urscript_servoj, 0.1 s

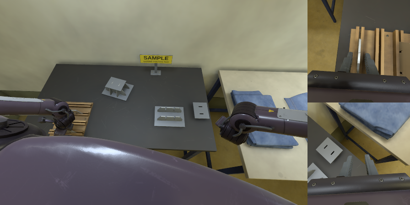R joints 90 44 -128 119 -64 -51 15, 433 -251 1016, 49 -28 -82, -50 -87 0, 30. L joints 37 81 -98 90 -44 -38 26, 203 595 880, -14 53 -84, 97 26 0, 30. Torso joints 931. Base. Camera 119 22 1626, 48 15 -87, 29 -96 0
servoj([1.5747, 0.7632, -2.2424, 2.0750, -1.1130, -0.8986, 0.2601]) # right
rq_move(186) # right
servoj([0.6520, 1.4096, -1.7101, 1.5754, -0.7656, -0.6668, 0.4584]) # left
rq_move(186) # left
set_torso([0.931])
set_base([0.000, 0.000, 0.0000])

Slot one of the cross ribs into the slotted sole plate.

servoj([1.5750, 0.7645, -2.2432, 2.0757, -1.1120, -0.8995, 0.2594]) # right
servoj([0.6510, 1.4012, -1.7246, 1.5562, -0.7411, -0.6576, 0.4481]) # left
set_base([0.000, 0.000, -0.0004])
